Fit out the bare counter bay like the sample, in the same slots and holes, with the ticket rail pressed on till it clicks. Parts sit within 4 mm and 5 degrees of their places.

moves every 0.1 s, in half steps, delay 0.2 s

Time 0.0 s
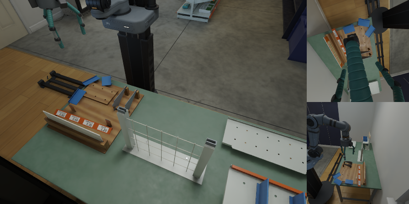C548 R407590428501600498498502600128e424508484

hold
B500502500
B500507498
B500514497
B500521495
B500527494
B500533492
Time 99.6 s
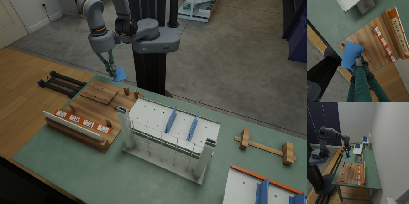C548 R455627412508599493480494402007e460538472

R576470433502464504500
R577474432503464503500
R577478432503466503500
R577486432503466503500
R577494432503464503500
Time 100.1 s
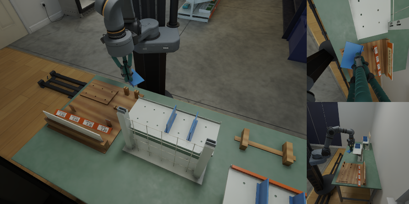C548 R474620395506600498511497401007e468542457

R576510433501464501500
R570526437501464501500
R555548447501466501500
R539564462503470500500
R520560480503476500500
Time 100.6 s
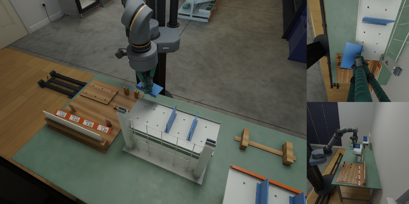C548 R495624377503600504546502411007e485556431

R505546491500482500500
R500524497
hold
hold
hold
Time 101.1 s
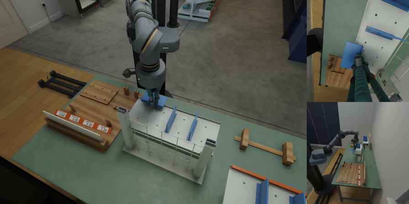C548 R498634374503600506558503419007e487560427

hold
R497508500501500499500
R494514497504498498500
R490516496
R493514496
hold
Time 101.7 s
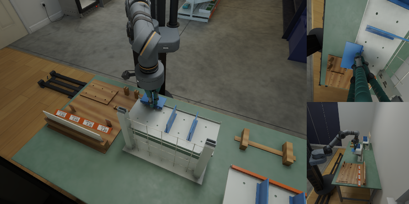C548 R497636373503600507559504419007e487561426

R500500500500500500510
hold
hold
hold
R499500501
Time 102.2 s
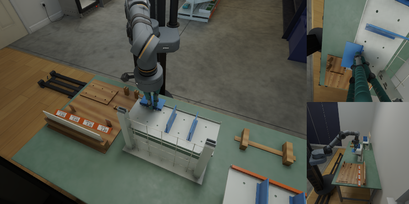C548 R496637373503600508559504419017e486562425

hold
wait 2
R500480500
R500462500499504501500
R503464503493510505500
R503478505488514508540
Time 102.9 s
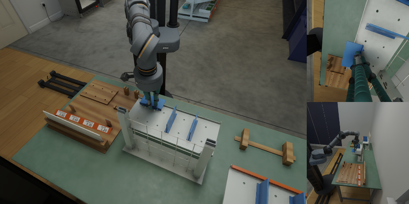C548 R496634373503600507558504419017e487561426

R503488508482518511540
R502494510478524513540
R505494512475526510540e494464561
R505494512474524509540
R504496514475524507538
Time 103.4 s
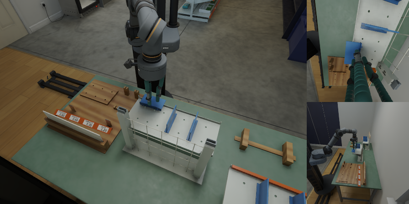C548 R497630375495600492543495410037e487551439

R508498512475526507500
R506498511475526507500
R505498512475526504500
R504498514475528504500
R505498515476530506500
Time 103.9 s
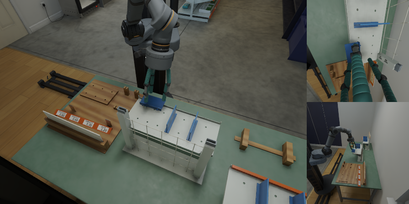C548 R499629378484594470523474406080e487545452

R508498515479530505500
R507498517479530505500
R505500518479530505500
R507502519481532507500
R508504521482532508500
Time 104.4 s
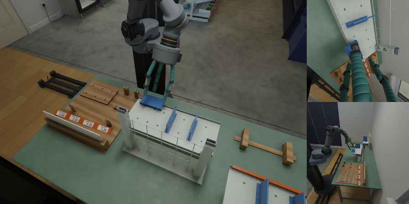C548 R500629383470585457499454411080e492543458

R508506524486532509500
R507510522486532509500
R505514518487532512500
R501520511485530514500
R499522504484526512500
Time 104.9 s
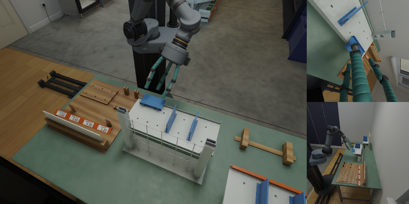C548 R502630388453576456480442421080e501545456

R497518500486520509500
R497510497489512506500
R499506499
hold
R499500501500500500500
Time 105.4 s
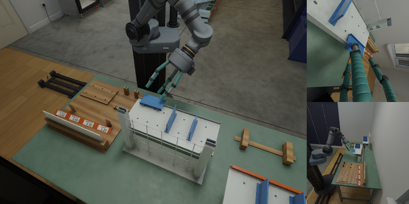C548 R502634389436565459470430435080e514552450

hold
hold
R492504485
R486508471
R481512461
